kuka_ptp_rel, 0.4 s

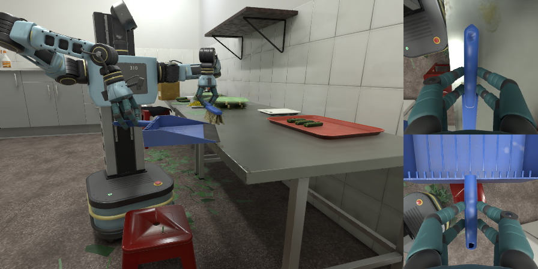R joints 121 35 -118 105 111 -57 90, 485 -65 658, 16 27 -95, 88 -48 1, 15, tips 19 -15 130, 19 16 131, -19 16 131, -19 -15 131. L joints 83 101 -65 141 105 -103 -63, 279 340 680, -4 2 -100, 24 97 1, 15, tips 18 15 130, 19 -16 131, -19 -16 131, -19 15 131. Torso joints 337. Camera 1252 -223 806, -85 47 -24, 48 88 0

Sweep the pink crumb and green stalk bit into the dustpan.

R: PTP_REL {A1 -3.26, A2 12.85, A3 -4.83, A4 3.11, A5 -3.81, A6 2.13, A7 -14.23}
R: GRIP(0.3)
R: SET_thumb({thumb_x 0.0, thumb_y -0.7, thumb_z 1.1})
R: SET_index({index_x 0.0, index_y 0.4, index_z -1.3})
L: PTP_REL {A1 2.13, A2 -25.25, A3 -2.33, A4 -2.95, A5 -1.50, A6 -2.04, A7 22.08}
L: GRIP(0.4)
